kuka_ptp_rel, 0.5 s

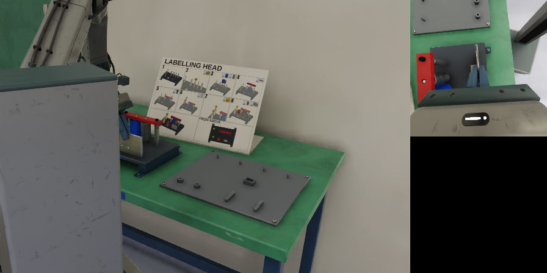R joints 52 39 20 98 -40 70 -33, 381 -364 89, -47 -18 -86, -36 93 0, 3. Torso joints 532. Base. Camera -563 118 497, 72 -60 -36, -62 -78 5

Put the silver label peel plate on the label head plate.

PTP_REL {A1 0.02, A2 -0.07, A3 0.00, A4 0.17, A5 -0.04, A6 -0.14, A7 0.04}
GRIP(40.5)
